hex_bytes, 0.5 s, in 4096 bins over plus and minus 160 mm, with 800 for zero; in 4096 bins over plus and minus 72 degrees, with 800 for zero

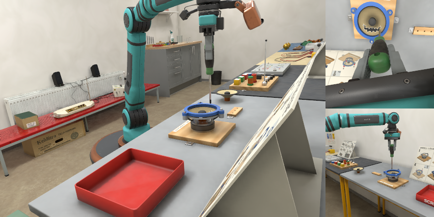R 148 80 801, 0 100 0, 30 0 95, 31. Camera 346, -2 30 95, 100 8 0

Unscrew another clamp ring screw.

9928F980F8067FCE7CCD9
